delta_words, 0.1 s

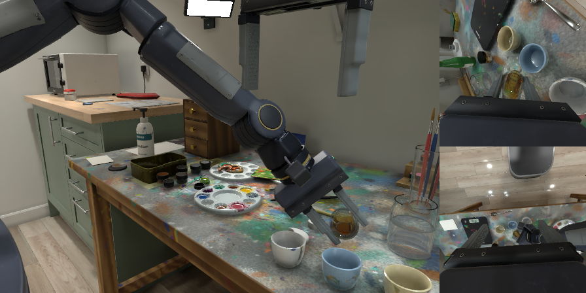R 77 15 334, 0 100 0, -67 0 74, 110. L 208 258 461, 65 74 -15, -74 67 8, 43. Camera 327, 0 25 97, 100 1 0

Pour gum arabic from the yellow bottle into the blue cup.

R right 0 tipaway 0 L down 2 away 1 tipaway 6 tipright 2 close 10
